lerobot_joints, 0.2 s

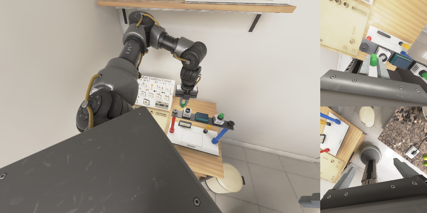R joints 128 27 -92 137 -74 35 -156, 351 -161 536, 0 0 -100, 0 -100 0, 110. L joints 114 53 -119 122 -74 7 28, 439 359 369, 0 0 -100, 78 -62 0, 19. Torso joints 921. Base. Head 58 49. Camera 91 66 834, 35 56 -75, 85 -53 0
{"right_j1.pos": 128.4, "right_j2.pos": 27.5, "right_j3.pos": -92.0, "right_j4.pos": 136.9, "right_j5.pos": -74.1, "right_j6.pos": 34.5, "right_j7.pos": -156.2, "right_grip.pos": 100, "left_j1.pos": 113.8, "left_j2.pos": 52.6, "left_j3.pos": -119.5, "left_j4.pos": 121.9, "left_j5.pos": -73.9, "left_j6.pos": 6.5, "left_j7.pos": 28.2, "left_grip.pos": 18, "t1.pos": 921.0, "forward.pos": 0.0, "left.pos": 0.0, "turn_left.pos": 0.0, "pan.pos": 57.8, "tilt.pos": 48.6}

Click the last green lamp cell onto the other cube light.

{"right_j1.pos": 128.5, "right_j2.pos": 27.4, "right_j3.pos": -91.9, "right_j4.pos": 136.9, "right_j5.pos": -74.1, "right_j6.pos": 34.5, "right_j7.pos": -156.1, "right_grip.pos": 100, "left_j1.pos": 114.3, "left_j2.pos": 47.3, "left_j3.pos": -121.2, "left_j4.pos": 119.2, "left_j5.pos": -70.9, "left_j6.pos": 7.8, "left_j7.pos": 30.4, "left_grip.pos": 0, "t1.pos": 920.9, "forward.pos": -0.1, "left.pos": 0.2, "turn_left.pos": 0.0, "pan.pos": 57.7, "tilt.pos": 48.6}
